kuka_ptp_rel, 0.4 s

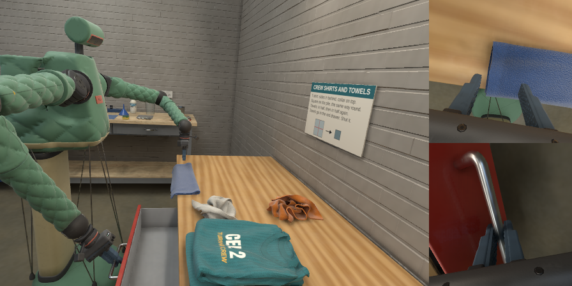R joints 29 94 -102 120 -47 -36 40, 346 -596 698, 67 0 -74, -74 0 -67, 12. L joints 75 52 -100 120 72 -71 71, 611 178 863, 0 -9 -100, 0 -100 9, 55. Torso joints 753. Base. Camera 542 -1461 1387, 16 96 -24, 99 -14 7

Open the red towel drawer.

R: PTP_REL {A1 -0.31, A2 0.27, A3 -0.27, A4 0.26, A5 -0.77, A6 -0.34, A7 0.56}
R: GRIP(0.2)
